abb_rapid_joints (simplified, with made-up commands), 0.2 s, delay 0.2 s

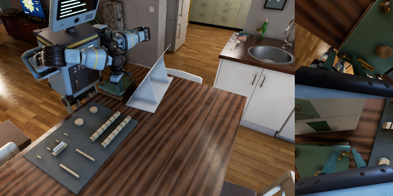R joints 130 13 -117 96 -61 70 50, 429 -29 78, 0 1 -100, 36 -93 -1, 47. L joints 108 33 -85 135 101 -92 -49, 269 102 78, 0 0 -100, 47 -88 0, 46. Torso joints 506. Base. Camera 1129 -713 780, -45 64 -63, 82 57 0
T_ROB_R: MoveAbsJ [129.8,12.7,-116.8,95.8,-61.4,69.6,49.6], v10, fine, tool0;
T_ROB_R: g_MoveTo 47.1;
T_ROB_L: MoveAbsJ [108.2,33.0,-84.9,135.1,101.2,-91.7,-49.4], v10, fine, tool0;
T_ROB_L: g_MoveTo 46.4;
Set_torso [505.7];
Set_base [0.0,0.0,0.0];

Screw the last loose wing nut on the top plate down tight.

T_ROB_R: MoveAbsJ [124.5,15.0,-110.7,95.8,-66.8,74.2,3.8], v150, fine, tool0;
T_ROB_L: MoveAbsJ [110.6,33.1,-87.8,135.0,101.7,-89.2,-0.3], v60, fine, tool0;
Set_torso [507.1];
Set_base [0.1,0.0,0.0];
